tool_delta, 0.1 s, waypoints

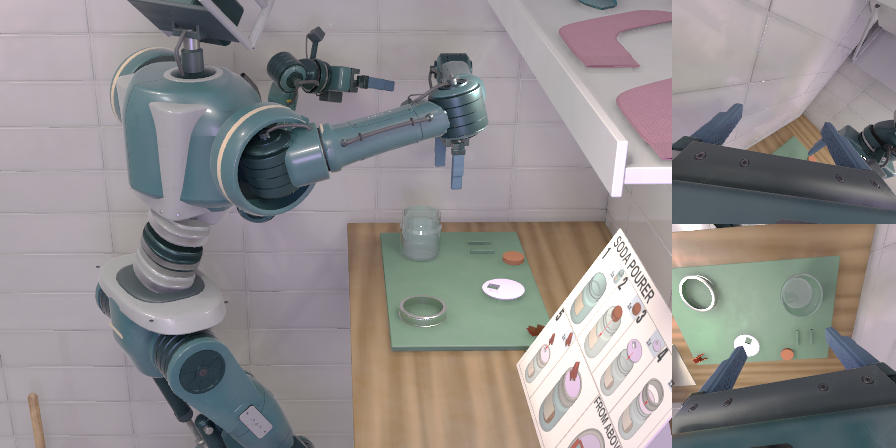R 217 748 1845, 0 100 1, -17 -1 99, 110. L 63 609 1973, 77 30 56, 62 -21 -75, 110. Base. Camera 961, 0 42 91, 100 1 0

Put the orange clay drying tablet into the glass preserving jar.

R487498506499500500460 L482506504501501499500 B500500500
